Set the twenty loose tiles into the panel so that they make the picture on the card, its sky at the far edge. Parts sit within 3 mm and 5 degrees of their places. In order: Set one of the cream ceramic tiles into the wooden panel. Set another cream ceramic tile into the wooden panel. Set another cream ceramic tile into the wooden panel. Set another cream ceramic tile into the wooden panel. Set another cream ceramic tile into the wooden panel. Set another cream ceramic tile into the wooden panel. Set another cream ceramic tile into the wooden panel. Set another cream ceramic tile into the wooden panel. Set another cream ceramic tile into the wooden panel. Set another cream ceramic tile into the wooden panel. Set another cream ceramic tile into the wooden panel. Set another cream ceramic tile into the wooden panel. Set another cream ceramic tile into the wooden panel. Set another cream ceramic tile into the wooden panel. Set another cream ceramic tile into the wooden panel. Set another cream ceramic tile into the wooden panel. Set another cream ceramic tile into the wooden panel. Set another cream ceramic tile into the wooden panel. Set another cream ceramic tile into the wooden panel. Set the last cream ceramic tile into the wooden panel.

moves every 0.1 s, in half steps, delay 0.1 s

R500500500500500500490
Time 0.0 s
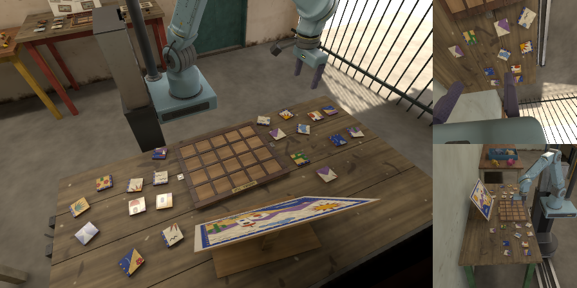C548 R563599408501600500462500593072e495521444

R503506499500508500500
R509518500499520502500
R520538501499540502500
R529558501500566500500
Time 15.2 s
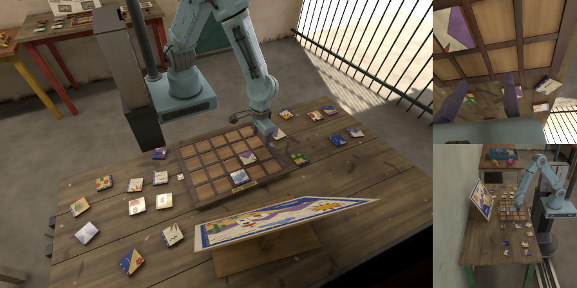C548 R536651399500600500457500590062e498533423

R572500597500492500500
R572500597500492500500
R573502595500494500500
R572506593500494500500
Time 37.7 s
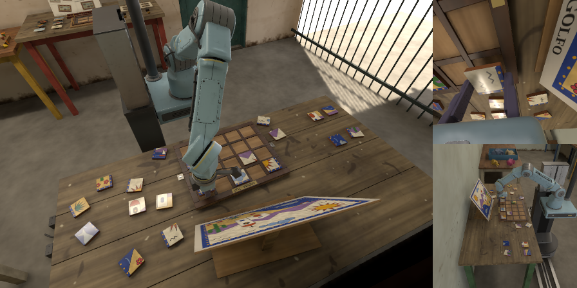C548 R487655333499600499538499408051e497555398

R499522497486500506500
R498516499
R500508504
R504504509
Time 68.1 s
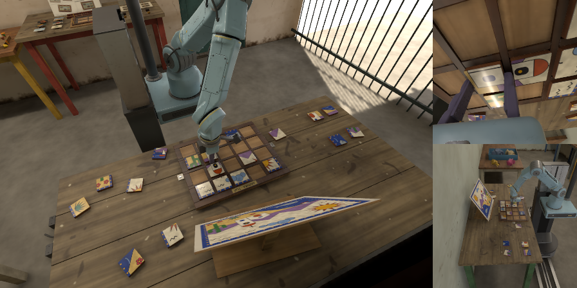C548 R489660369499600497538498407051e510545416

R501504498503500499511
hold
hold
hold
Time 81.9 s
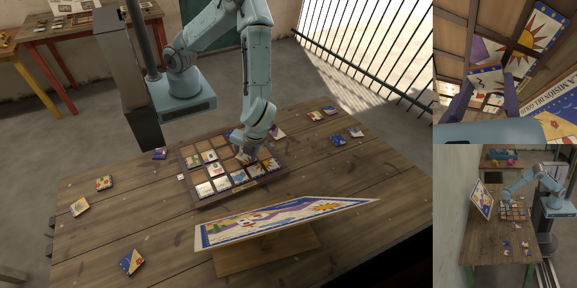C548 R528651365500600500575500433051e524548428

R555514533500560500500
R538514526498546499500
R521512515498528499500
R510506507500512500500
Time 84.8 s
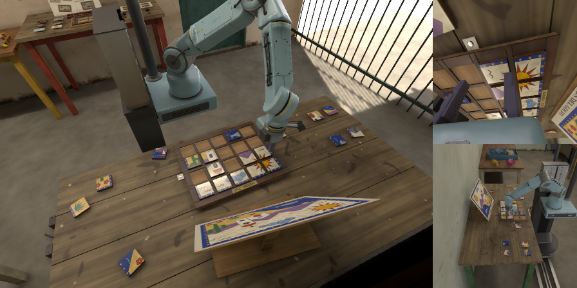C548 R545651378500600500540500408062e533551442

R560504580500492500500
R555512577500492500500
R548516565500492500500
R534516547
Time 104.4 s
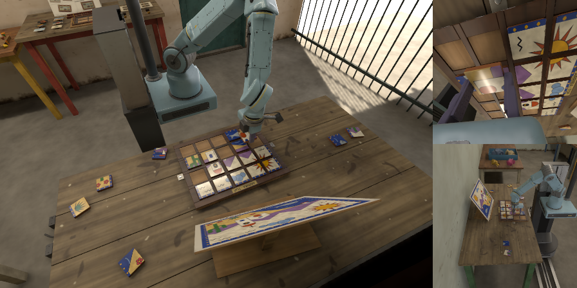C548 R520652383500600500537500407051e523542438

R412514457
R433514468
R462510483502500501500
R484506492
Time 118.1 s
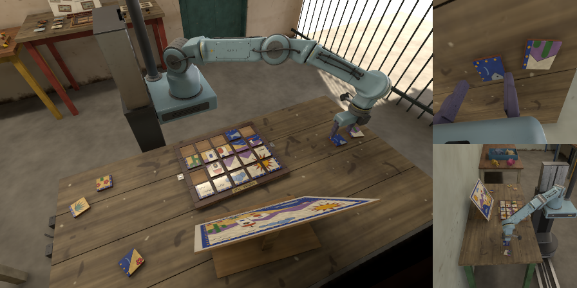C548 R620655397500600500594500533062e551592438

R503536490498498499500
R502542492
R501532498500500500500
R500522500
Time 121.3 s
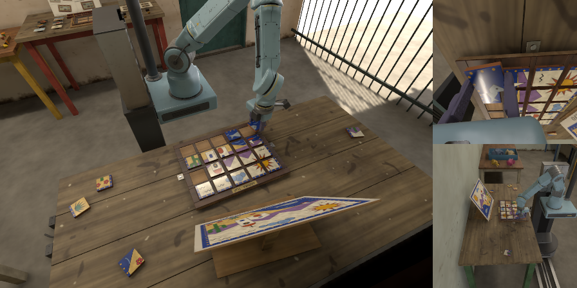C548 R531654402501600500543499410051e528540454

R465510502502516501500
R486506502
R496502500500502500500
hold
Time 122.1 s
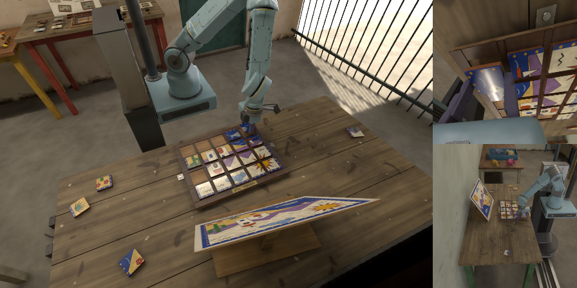C548 R528657402496600494538496408051e530542455

R500516500
R502510505
R503504508503500499500
R502508505510500498500
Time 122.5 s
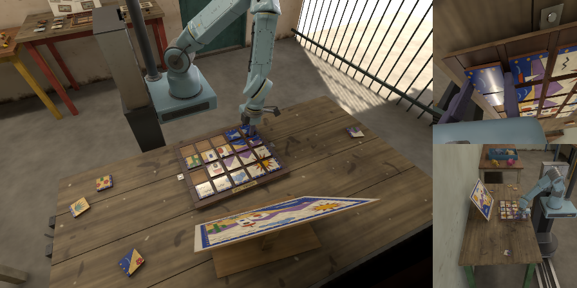C548 R528659402495600492538494408051e531543455

R502510501517500497500
R503506499
R504502497504500500511
hold
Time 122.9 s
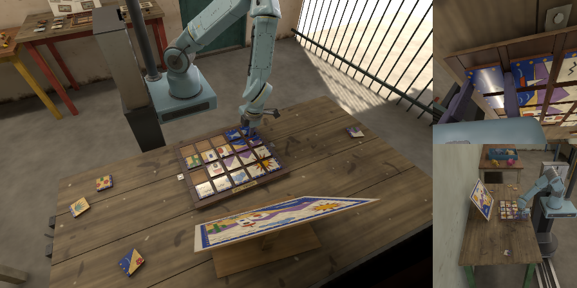C548 R528661402496600500538501408053e531544451

hold
hold
hold
hold
R500482500500500496500
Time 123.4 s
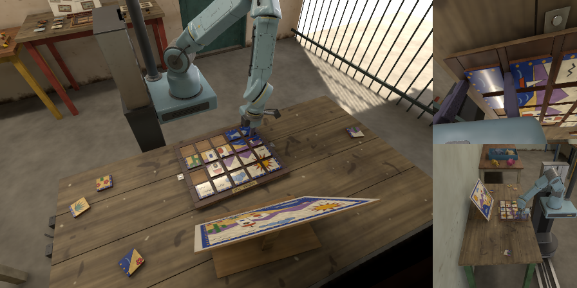C548 R528661402496600500538501408062e531545451

R503464499500498491500
R517456497501492494500
R538460497501486498500
R572476496499472502500
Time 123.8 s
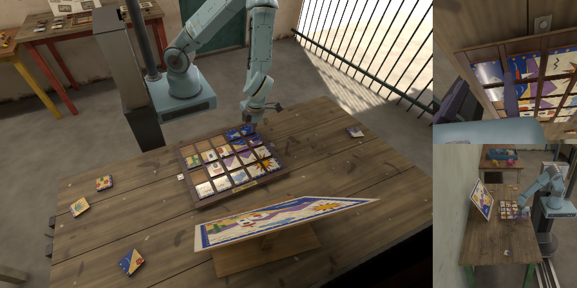C548 R532652402500600500544500410062e527539454

R598492492499458502500
R615502491500452500500
R615502491500452500500
R612500492500454500500
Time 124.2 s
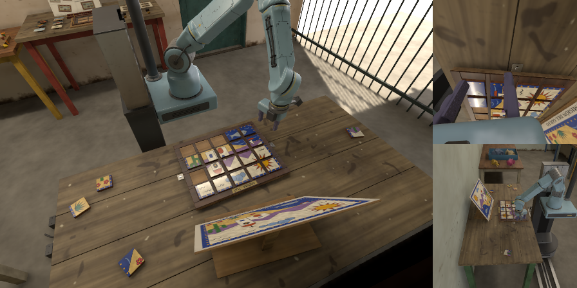C548 R556651399500600500572500430062e534546456

R614502493500454500500
R615502491500452500500
R612500492500452500500
R612500492501454498500
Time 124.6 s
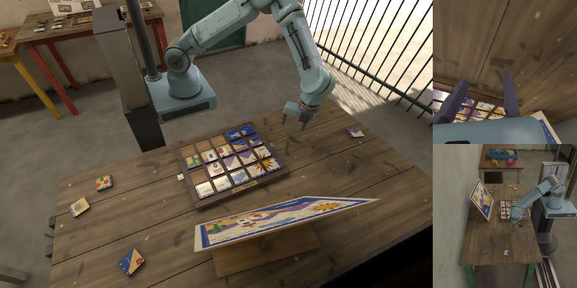C548 R581651398499600500592501460062e541556453

R612502492501454498500
R603508492500458500500
R591510493500460500500
R580514494501466498500
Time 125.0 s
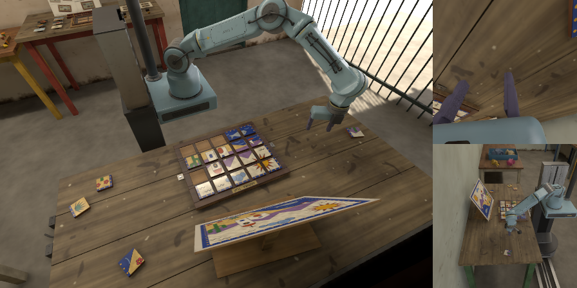C548 R604652396499600500600501493062e547572446

R568516494501472498500
R549514496499480497500
R526510498499490497500
R510504498501496498500
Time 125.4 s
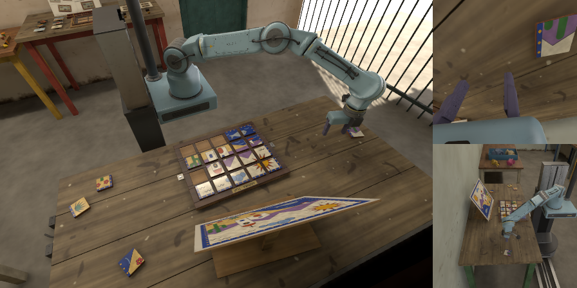C548 R615655395500600500600500508062e550585440

hold
R500502500500500500500
hold
hold
B504500500
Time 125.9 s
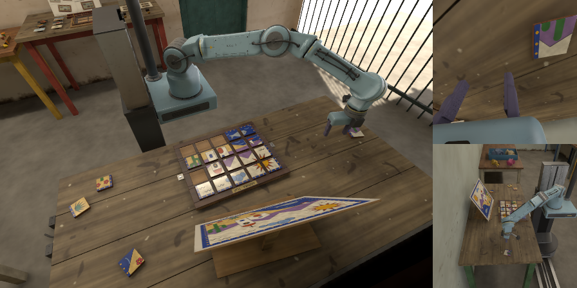C548 R615655395500600500600500509062e550586440

B516500500
R502500501 B531500500
B543500500
B548500500
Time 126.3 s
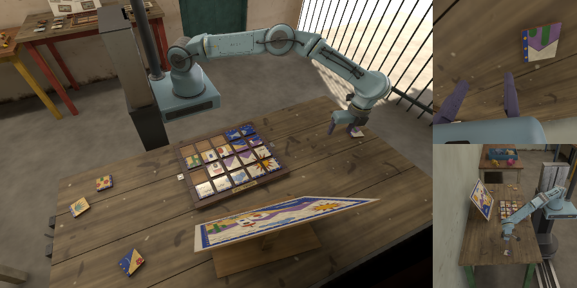C548 R624655398500600500600500509062e561586444

B545500500
B537500501
B522500501
hold
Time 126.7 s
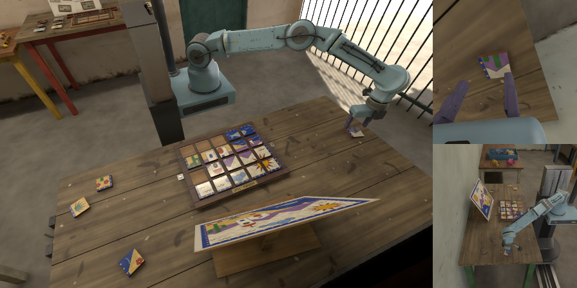C548 R641655406500600500600500509062e576586451

hold
hold
hold
hold
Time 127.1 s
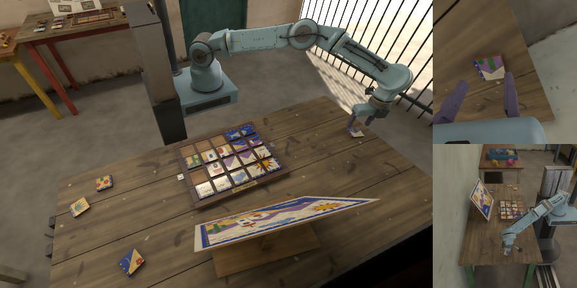C548 R641655405500600500600500509062e576586451

R500520496
R500538491
R500542491
R499530497
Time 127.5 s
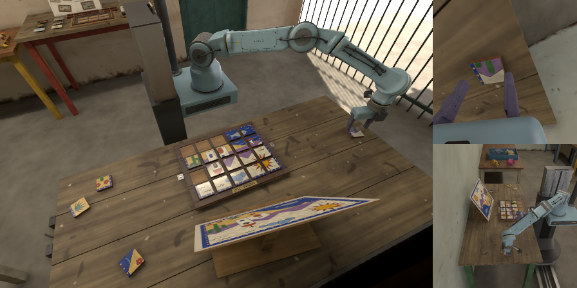C548 R641660404500600500600500509062e576590449

R500522500500502500500
R500512500500502500486
R500506500
hold
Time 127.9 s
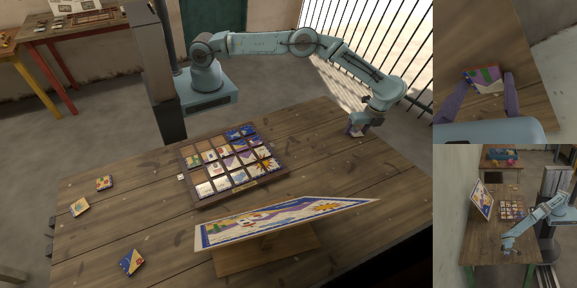C548 R641664404500600500600500508058e577592449

hold
hold
hold
R500482500500500500495
R496464498
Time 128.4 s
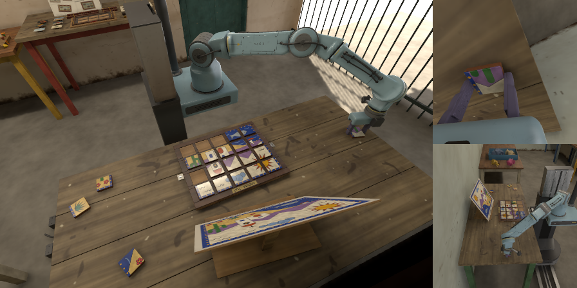C548 R641664404500600500600500508051e576591449

R483454494500498500500
R466454487
R437460479500496500500
R411468472500494500500
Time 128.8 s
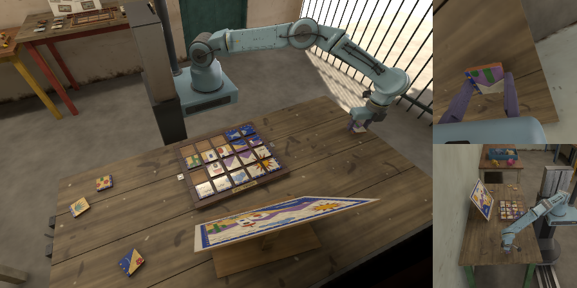C548 R636655402500600500600500509051e573577450

R396478467500494500500
R386490464501494503500
R381496461501494503500
R384498463500494500500
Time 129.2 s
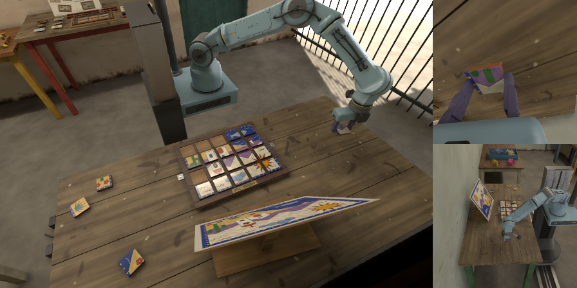C548 R612651395500600500599500514051e563560448

R381500461500494500500
R380500463501494503500
R382500462501494503500
R381498461500494500500
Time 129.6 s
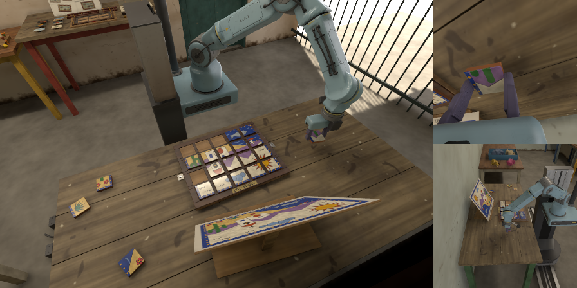C548 R586651387500600500598500519051e552549441

R382498462500492500500
R381500464500492500500
R381500464501494503500
R381498461501494503500
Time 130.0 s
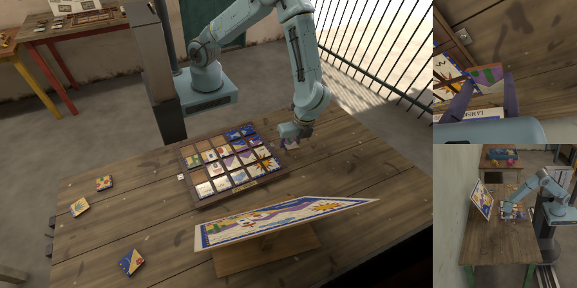C548 R556651378500600500597500525051e539543432

R382500462500494500500
R380500463500494500500
R380500463500494500500
R382498462500494500500
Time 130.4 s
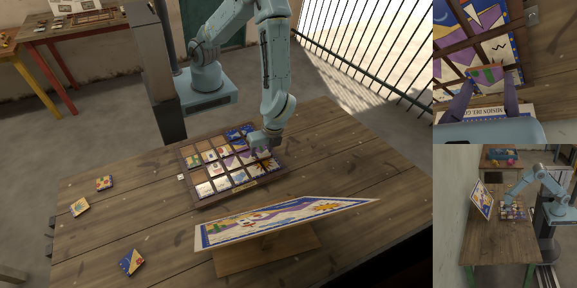C548 R533651371500600500596500529051e524540423

R381498464500494500500
R381500464500494500500
R384504463500494500500
R388508465499494502500
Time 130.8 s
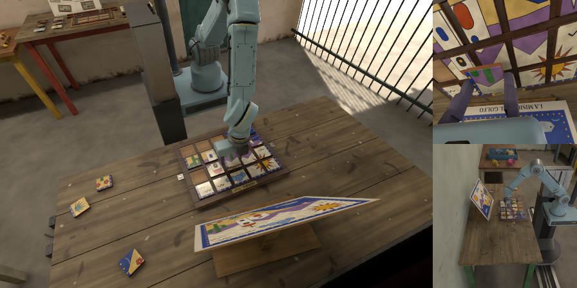C548 R506651362501600500594499534051e508540415

R401512469499494502500
R422514476500496500500
R447514484
R475508492500498500500
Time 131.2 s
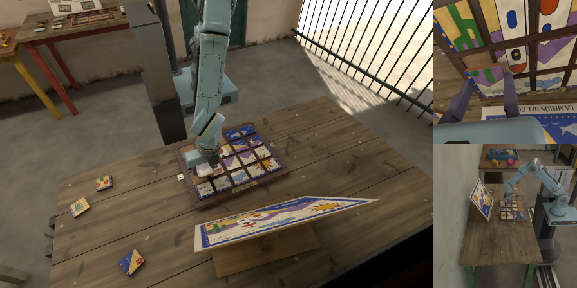C548 R487654356500600500593500538051e497543409

R493502496
hold
hold
R501502503
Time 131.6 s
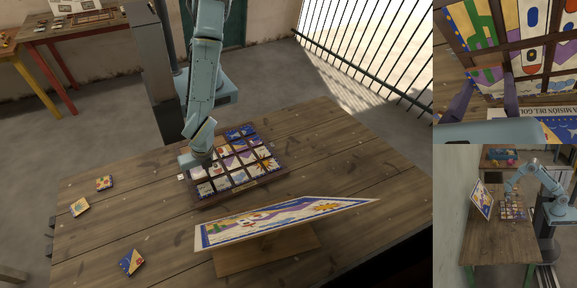C548 R485655356500600500592500538051e496543409

R501512507508502497500
R499520511516502495500
R498520508513502496500
R498516504
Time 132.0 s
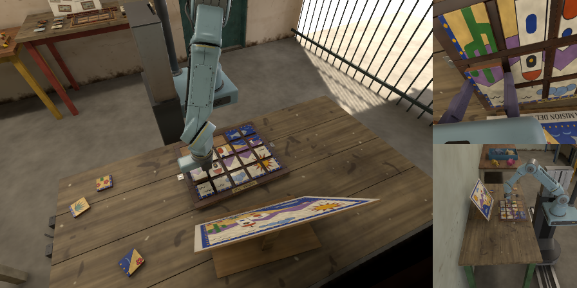C548 R485658357503600508593494537051e495547406

R499510497
R496504494497500501500
R498508495493500505500
R501512498488500510500
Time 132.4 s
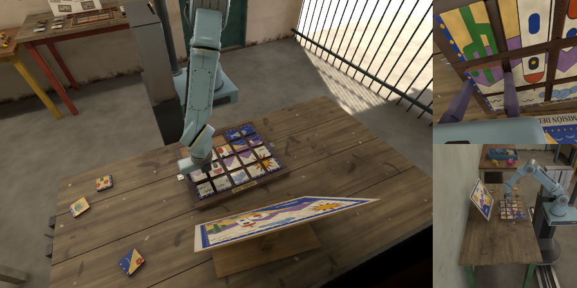C548 R484660357502600506593496537051e496548405

R502506501489500508500
R504502502496500503511
hold
hold
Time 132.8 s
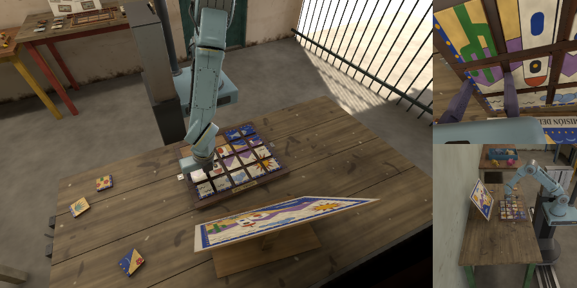C548 R485661357498600502593501537061e498547406

hold
hold
hold
R502484501499500497500
R500466500497500496500
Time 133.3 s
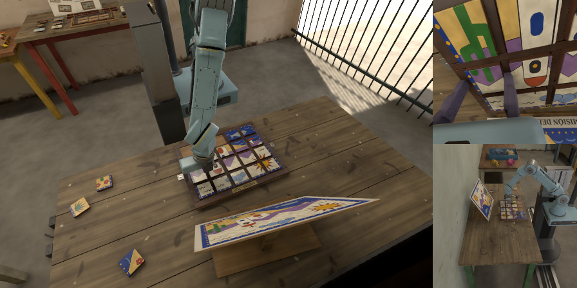C548 R485659357499600501593500537062e497546407

R487456500496496498500
R468458497498492499500
R436474494500484500500
R409492494500478500500
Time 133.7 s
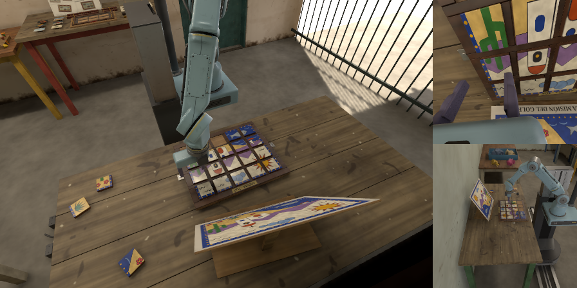C548 R477651356500600500590500543062e492541410

R396500492501474498500
R396502492503474499500
R401506492500476500500
R404512494500476500500
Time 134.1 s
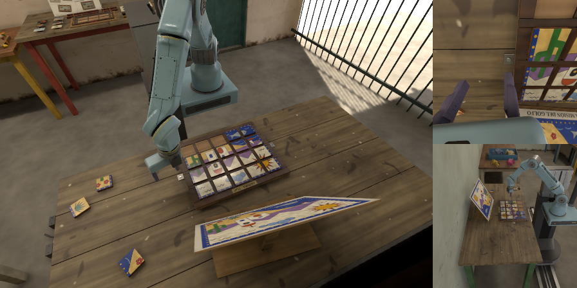C548 R455652354500600500580500560062e475543408

R421514496500480500500
R444514496500486500500
R468510497500492500500
R485506499
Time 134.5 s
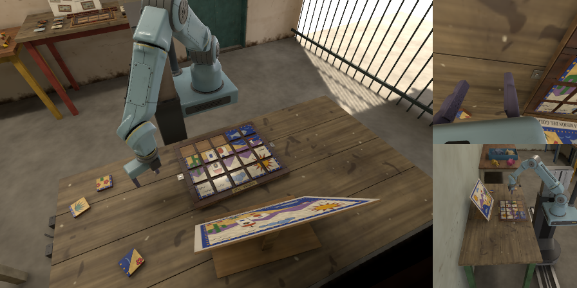C548 R442655354500600500572499569062e466547406

R496504500
hold
hold
hold
B496500500
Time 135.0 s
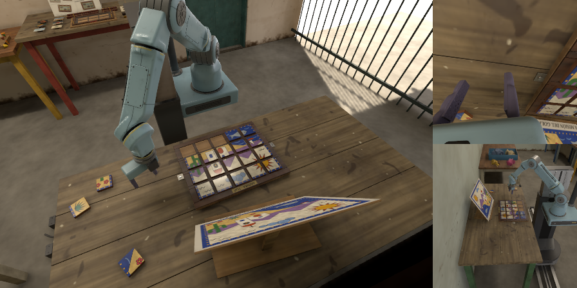C548 R441655354500600500572500569062e465547406

B487500500
B475500500
B463500500
B453500500
